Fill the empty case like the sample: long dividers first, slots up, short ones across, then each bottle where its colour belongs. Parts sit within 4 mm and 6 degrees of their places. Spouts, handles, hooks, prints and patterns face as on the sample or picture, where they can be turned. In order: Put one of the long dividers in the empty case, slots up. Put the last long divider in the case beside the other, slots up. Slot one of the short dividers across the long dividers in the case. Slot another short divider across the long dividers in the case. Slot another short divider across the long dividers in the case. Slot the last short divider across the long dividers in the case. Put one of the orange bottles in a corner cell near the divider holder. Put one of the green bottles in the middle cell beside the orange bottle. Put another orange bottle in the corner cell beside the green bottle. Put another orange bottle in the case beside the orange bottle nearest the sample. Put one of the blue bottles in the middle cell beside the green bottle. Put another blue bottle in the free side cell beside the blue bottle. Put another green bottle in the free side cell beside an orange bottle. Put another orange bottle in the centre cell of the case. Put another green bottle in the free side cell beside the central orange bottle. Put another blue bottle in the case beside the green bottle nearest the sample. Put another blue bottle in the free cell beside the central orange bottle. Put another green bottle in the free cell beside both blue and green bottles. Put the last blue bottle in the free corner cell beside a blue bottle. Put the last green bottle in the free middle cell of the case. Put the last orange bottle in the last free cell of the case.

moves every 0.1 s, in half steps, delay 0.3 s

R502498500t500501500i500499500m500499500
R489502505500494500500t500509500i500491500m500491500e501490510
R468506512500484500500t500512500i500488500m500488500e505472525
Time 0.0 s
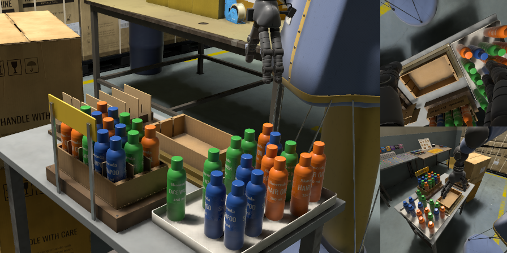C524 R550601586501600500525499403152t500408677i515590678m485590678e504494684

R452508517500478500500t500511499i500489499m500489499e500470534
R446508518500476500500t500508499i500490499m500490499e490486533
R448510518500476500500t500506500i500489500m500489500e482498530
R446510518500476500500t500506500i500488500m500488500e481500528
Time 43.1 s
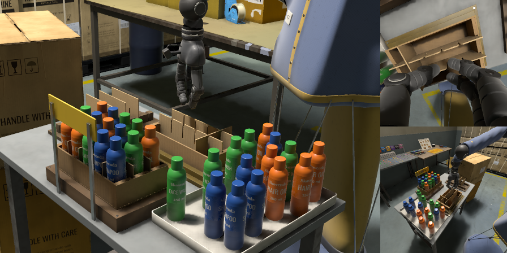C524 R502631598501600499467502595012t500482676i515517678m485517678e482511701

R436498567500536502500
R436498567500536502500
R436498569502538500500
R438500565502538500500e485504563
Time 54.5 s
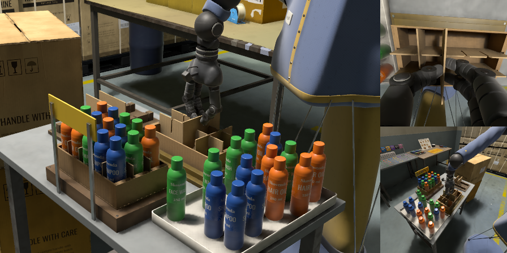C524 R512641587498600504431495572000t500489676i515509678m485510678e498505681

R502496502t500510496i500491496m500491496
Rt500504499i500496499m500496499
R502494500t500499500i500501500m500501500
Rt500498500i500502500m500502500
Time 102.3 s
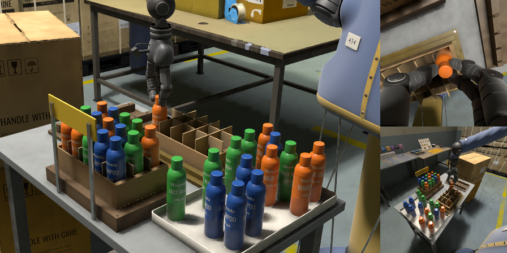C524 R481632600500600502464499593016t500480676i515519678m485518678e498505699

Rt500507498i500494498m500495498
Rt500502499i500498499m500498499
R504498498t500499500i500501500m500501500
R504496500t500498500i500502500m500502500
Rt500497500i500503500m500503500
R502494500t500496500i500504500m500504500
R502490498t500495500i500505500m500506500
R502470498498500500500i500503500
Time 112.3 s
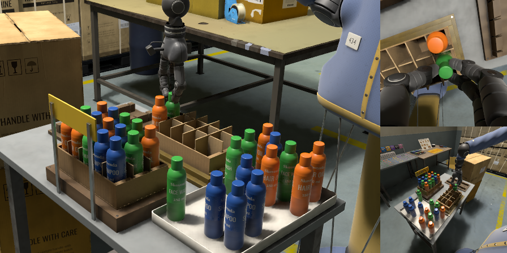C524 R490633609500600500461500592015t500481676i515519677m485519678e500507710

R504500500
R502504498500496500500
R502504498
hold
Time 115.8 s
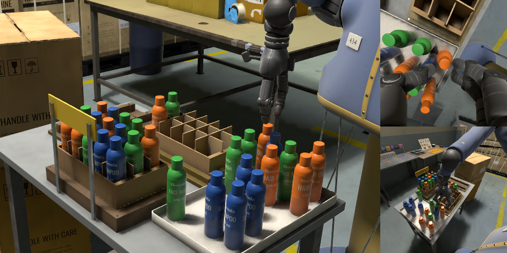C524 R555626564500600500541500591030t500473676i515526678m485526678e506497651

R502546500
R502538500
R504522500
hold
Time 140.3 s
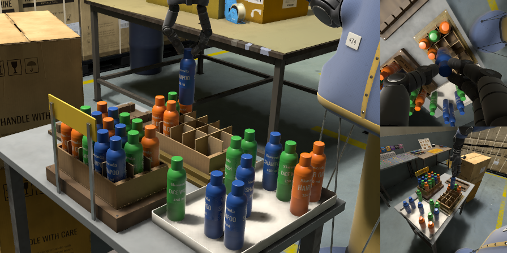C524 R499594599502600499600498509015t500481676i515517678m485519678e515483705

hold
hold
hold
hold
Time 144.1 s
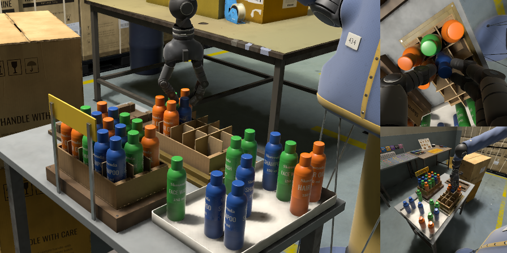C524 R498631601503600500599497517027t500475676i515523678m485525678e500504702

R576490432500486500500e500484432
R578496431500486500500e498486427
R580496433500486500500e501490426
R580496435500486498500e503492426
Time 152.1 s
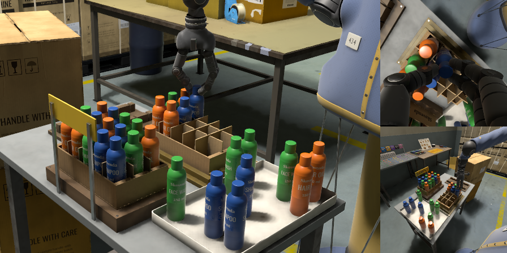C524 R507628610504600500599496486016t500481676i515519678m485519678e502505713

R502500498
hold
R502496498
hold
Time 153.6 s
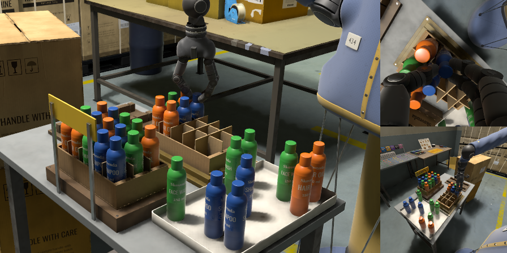C524 R507632610504600499599496486016t500481676i515519678m485519678e500508712

R502496498500500500500
hold
hold
hold
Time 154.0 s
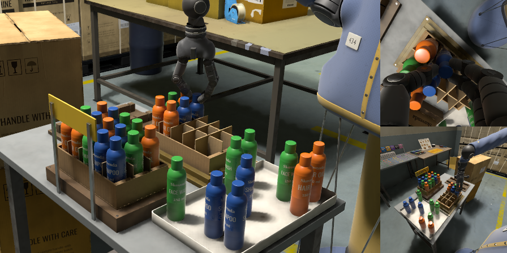C524 R507633610504600499599496485015t500481676i515519677m485519678e499509713

hold
hold
Rt500505499i500496499m500496499
R504496498t500501500i500499500m500499500
R504494498t500499500i500501500m500501500
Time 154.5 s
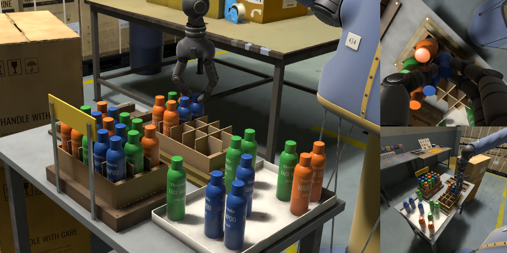C524 R507632610504600499599496485016t500480676i515519677m485519678e499509712

Rt500498500i500502500m500503500
R502494500t500497500i500504500m500504500
R502490500t500496500i500504500m500504500
R504472498502500504500
R507454493501500508500
R517452462e510468469
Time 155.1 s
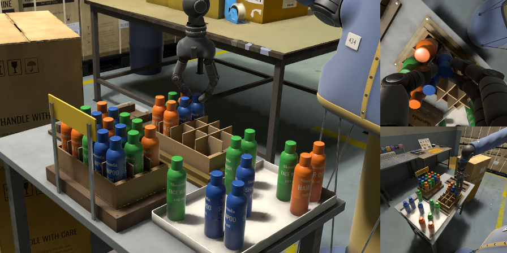C524 R507632610504600499599496485021t500478676i515521678m485521678e500508713

R531464427500498502500t500499500m500501500e502470432
R538478402i500501500e495474403
R538488394t500499500m500501500e492484394
R540494396500498500500t500499500m500501500e492492396
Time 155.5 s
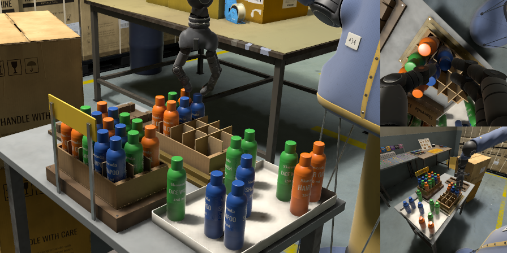C524 R508625607500600499599500485027t500475676i515524678m485524678e502503710

R540496398e496496397
R540496396498498500500e500498397
R540498396498498500500e504500398
R540500398e506504400
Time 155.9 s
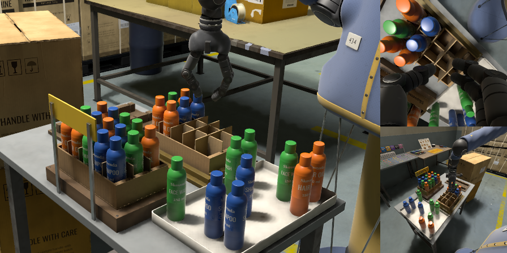C524 R516622586500600500599500486028t500474676i515525678m485525678e501498687

R540500400498498500500e509506402
R540504402e511510405
R537508408498498500500e511514409
R529514427e508516426
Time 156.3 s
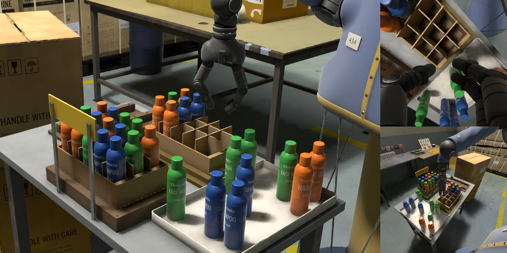C524 R524622564500600500599500488029t500473676i515525678m485525678e503497664

R520518448
R511512475
R507502493
hold
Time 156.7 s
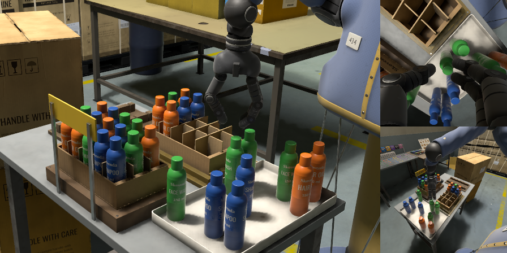C524 R531624546501600500599499489029t500473676i515525678m485525678e506498645

hold
R502518498500498500500
R502538498
R502548498
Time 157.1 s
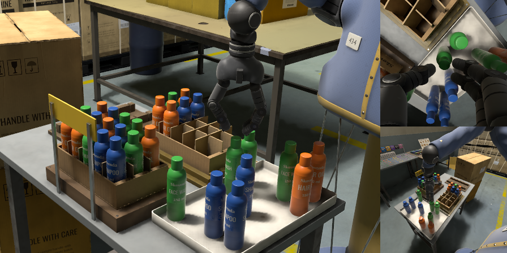C524 R533626542501600500599499489029t500473676i515525678m485525678e506500642

R502540500
R502522500
hold
hold
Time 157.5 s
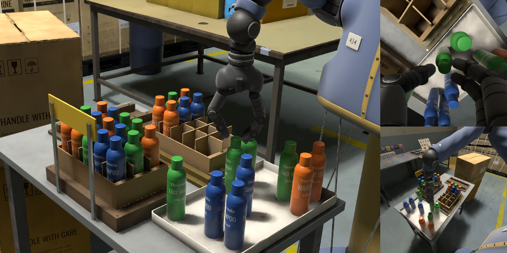C524 R533632542501600500599499490029t500473676i515525678m485525678e504504640

hold
Rt500504500i500496500m500496500
Rm500495500
Rt500504500i500495500m500495500
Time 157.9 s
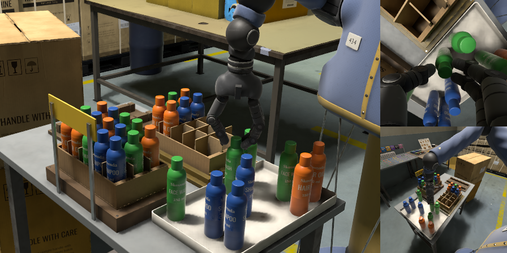C524 R533635542501600500599499490029t500473676i515525678m485525678e504506639

Rt500504500i500495500m500495500
Rt500504500i500495500m500495500
Rt500499500i500495500m500495500
Rt500502499i500499499m500498499
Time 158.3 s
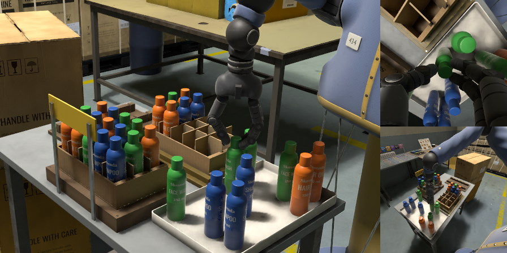C524 R532635542501600500599499490021t500478676i515521678m485521678e504506639

Rt500506498i500497499m500496498
Rt500511496i500496498m500495497
Ri500494498m500494498
R504494498t500510497i500493498m500493498
R504470498t500509497e509480505
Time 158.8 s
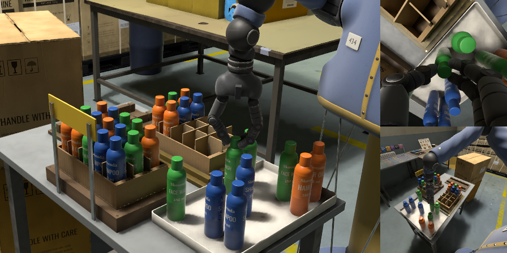C524 R532635542501600500599499490017t500479676i515518678m485518678e504506639

R502440500500496502500
R500412504500486502500i500493497m500492497
R497400510502476500500
R486398518502468498500e529442544
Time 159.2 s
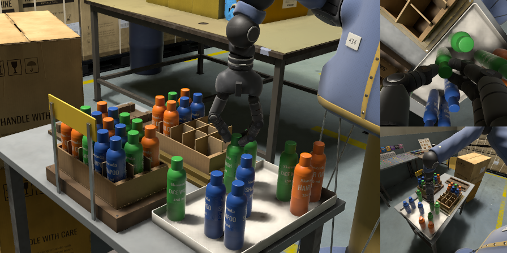C524 R532632542501600499599499490016t500480676i515518678m485518678e504504640

R474408529502464498500e526444551
R463424544502464498500e519456563
R453440557502466498500e512466572
R444462570502468498500e503480577
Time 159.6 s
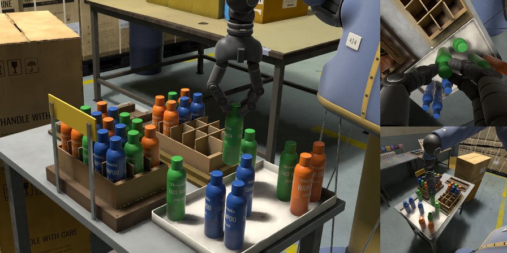C524 R530612545501600500600499509015t500480676i515518678m485518678e510492647

R437478577500468500500e497488578
R436490579500470500500e495494576
R439496577502472500500e496500570
R439498575502474500500e496502566
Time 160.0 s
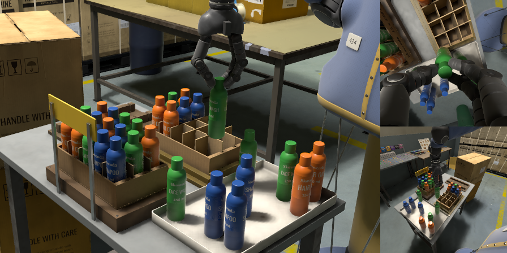C524 R519601558502600500594498533015t500480676i515518678m485518678e513484662

R441498572502476500500e497502562
R453500559502478500500e498504550
R467502542502484500500e498506534
R483500522502492500500e498504516
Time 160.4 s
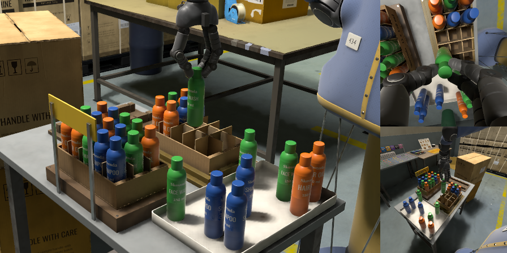C524 R505601575502600500585498552015t500480676i515518678m485518678e512484679

Re500500504
hold
hold
R502516502500500502500
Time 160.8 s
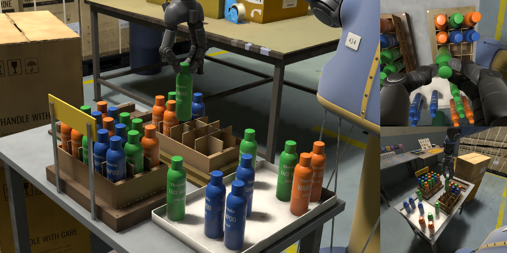C524 R498601583503600501580497560015t500480676i515518678m485518678e512484687

R502534502498502502500
R502538502
R502534500
R504538498
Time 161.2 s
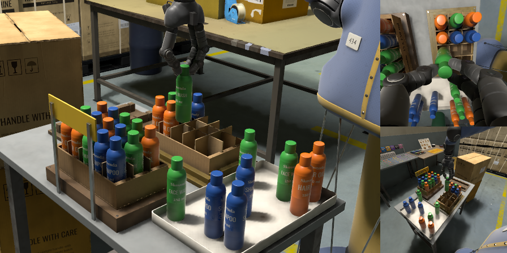C524 R498604583502600501580498560015t500480676i515518678m485518678e511484687

R506548499e481524492
R504562498
R504572498
R502568498
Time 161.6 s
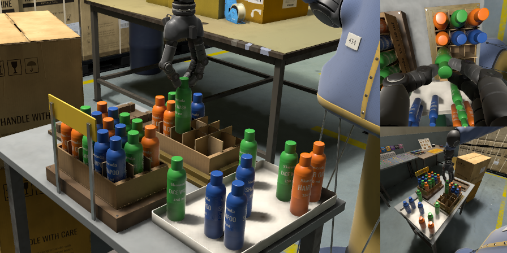C524 R498613583502600500580498559015t500480676i515518678m485518678e508489686

R502556500
R504538500e485522492
R504522500
R504508498
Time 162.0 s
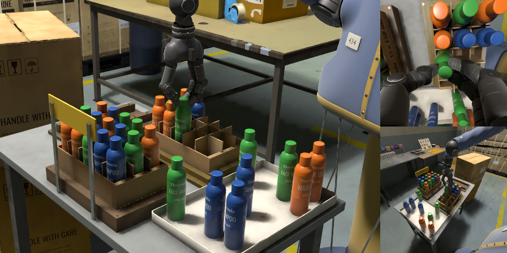C524 R498628583502600501581498559015t500480676i515518678m485518678e502497683

hold
R502498498
hold
hold
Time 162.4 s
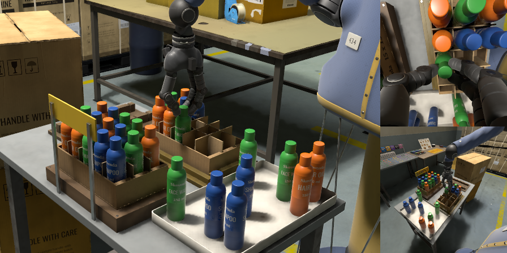C524 R498632583502600500581498559015t500480676i515518678m485518678e500499682

hold
hold
hold
R502500500
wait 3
R504498498t500504499i500496499m500496499
Rt500499500i500499500m500499500
R502496500t500499500i500502500m500502500
R502496500t500498500i500503500m500503500
R502494500t500497500i500504500m500504500
R504490498t500495500i500505500m500506500
R504472498500500502500
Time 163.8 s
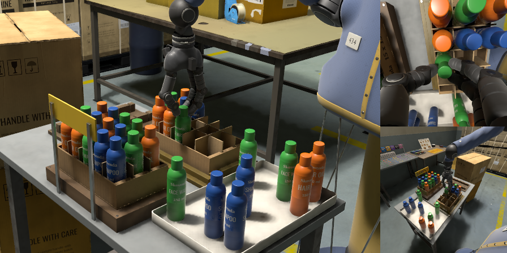C524 R498632583502600500581498559018t500478676i515519678m485519678e500499682

R509456495498498504500i500503500m500503500
R535460472498488504500e516476484
R564476447500476502500e514478447
R583490427502470500500e513484423
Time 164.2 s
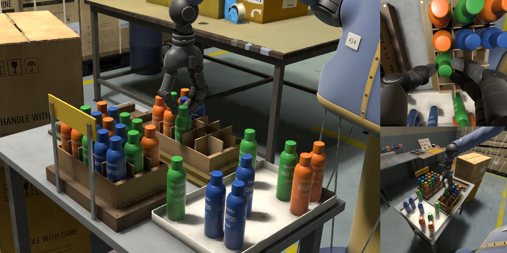C524 R498630583502600500581499559028t500474676i515524678m485525678e501498683

R587494425502470500500e511488421
R589496428500472500500e513490423
R587496429498472498500e515492423
R587498429498472498500e517496421
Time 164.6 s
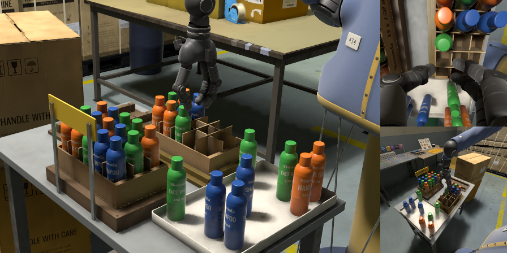C524 R509625573500600499571500570030t500473676i515525678m485525678e505493674

R587498429500472500500e520496418
R587498427500472500500e524498416
R587498425500472500500e526498416
R585498427498472498500e529498419
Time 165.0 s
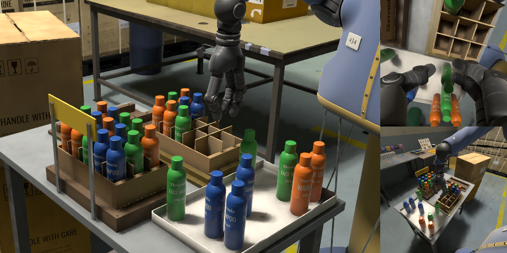C524 R527624559500600500555500583030t500473676i515525678m485525678e509490656

R585498429498472498500
R582500433498472500500
R582500433500474500500
R580500433500474500500e543502422
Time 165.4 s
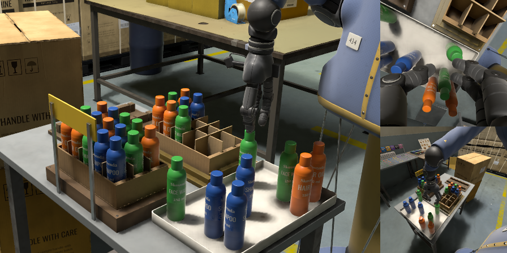C524 R546624544500600500537500593030t500473676i515525678m485525678e516488638

R578502435498474500500e544502429
R566504447498478500500e535504442
R549506461498482500500e523508456
R527504479e511508477
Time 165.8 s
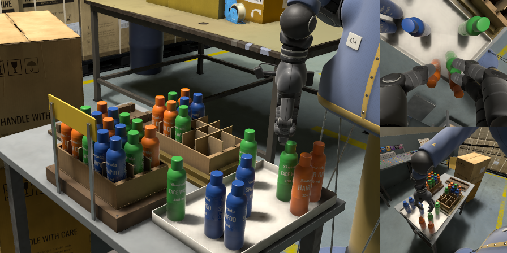C524 R563625530500600500518500598030t500473676i515525678m485525678e525488621

hold
hold
hold
hold
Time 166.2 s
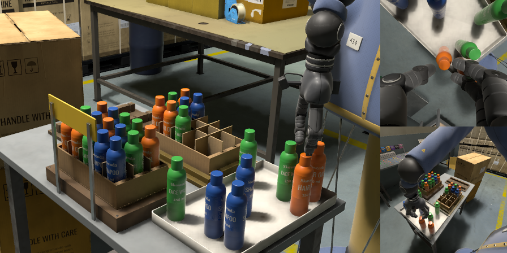C524 R573626521500600500505500600030t500473676i515525678m485525678e532489611

hold
R502518500
R502538500
R502546500502500498500
